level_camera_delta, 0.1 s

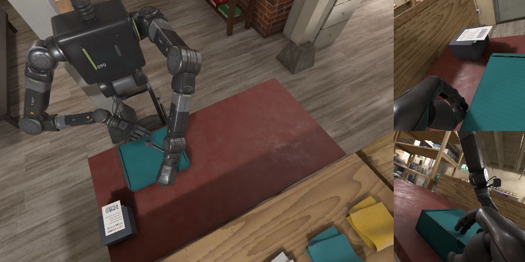R -294 868 465, 62 78 -7, 65 -56 -52, 41, tips 15 19 124, 24 75 125, 6 75 125, -10 40 66, -21 39 59. L -194 884 238, -16 99 5, 27 0 96, 0, tips 16 -41 124, 24 -50 125, 6 -50 125, -10 -41 60, -21 -40 55. Base. Camera 932, -4 88 48, 100 5 0

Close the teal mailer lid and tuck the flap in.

R498490500500500500501t500501500i500500500m500499501r500500500l500500500 L500500500t501498499i499502499m500501500r500500500l500500500 B500500500
